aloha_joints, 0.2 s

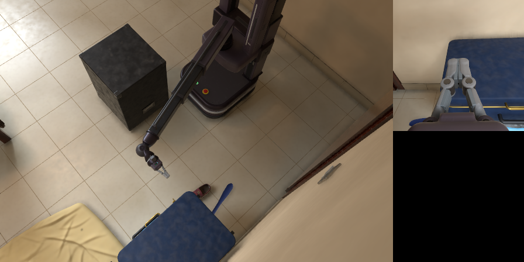R joints -18 215 246 87 -74 91, 934 492 812, -4 100 -5, 100 4 0, 0. Torso joints 323. Camera 1181 904 2560, -28 -26 -92, -74 67 4
[-0.321, 0.215, 0.246, 1.516, -1.293, 1.582, 0.00, 0.323]

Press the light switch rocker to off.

[-0.322, 0.215, 0.246, 1.499, -1.293, 1.587, 0.00, 0.351]
